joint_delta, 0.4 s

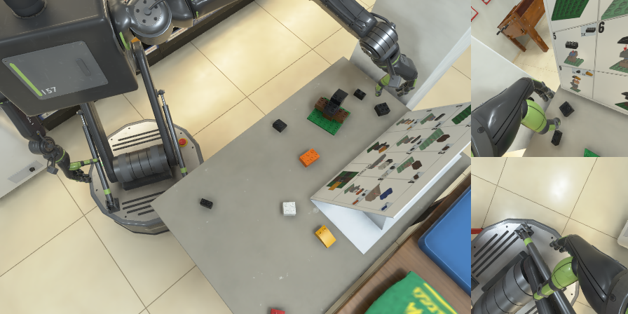R joints -45 13 -6 76 -133 23 -129, 8 -186 380, 2 78 -63, 27 -61 -74, 96, tips 15 -12 123, 21 106 124, 4 106 125, -13 107 122, -28 104 102. L joints 58 104 -79 71 71 -51 62, 247 807 831, 1 -1 -100, -18 -98 1, 45, tips 15 -16 124, 24 -76 125, 6 -77 125, -10 -40 66, -21 -39 60. Torso joints 314. Base. Camera 650 244 1624, -39 10 -92, 29 96 -2

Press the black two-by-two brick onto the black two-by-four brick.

R500500500500501500500500t500500500i500500500r500500500 L477453469464467501621499t500500500i500499500m500499500r500500500l500500500 B500500500
